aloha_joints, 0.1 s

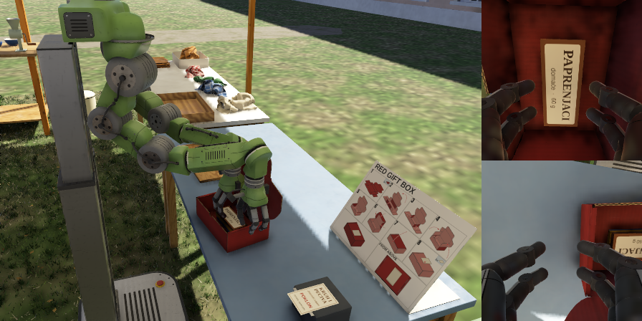R joints 30 -30 72 62 47 -131 -82, 395 -381 125, 0 0 -100, -17 99 0, 36, tips 18 -26 146, 18 26 147, -18 26 147, -18 -26 146. L joints -53 14 41 36 36 -111 -81, 384 -211 77, 0 0 -100, 98 17 0, 63, tips 18 40 146, 18 -40 147, -18 -40 146, -18 40 147. Torso joints 780. Base. Camera 2 -1298 848, 32 84 -45, 94 -34 3
[-0.932, 0.245, 0.720, 0.633, 0.628, -1.937, -1.406, 0.50, 0.018, 0.040, 0.146, 0.018, -0.040, 0.147, -0.018, -0.040, 0.146, -0.018, 0.040, 0.147, 0.524, -0.519, 1.257, 1.074, 0.825, -2.280, -1.439, 0.29, 0.018, -0.026, 0.146, 0.018, 0.026, 0.147, -0.018, 0.026, 0.147, -0.018, -0.026, 0.146, 0.780, 0.000, 0.000, 0.000]

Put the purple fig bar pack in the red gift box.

[-0.911, 0.055, 0.954, 0.721, 0.741, -2.142, -1.315, 0.51, 0.018, 0.041, 0.146, 0.018, -0.041, 0.147, -0.018, -0.040, 0.146, -0.018, 0.041, 0.147, 0.523, -0.522, 1.259, 1.077, 0.825, -2.281, -1.437, 0.29, 0.018, -0.027, 0.146, 0.018, 0.026, 0.146, -0.018, 0.027, 0.146, -0.018, -0.026, 0.146, 0.780, 0.000, 0.000, 0.000]
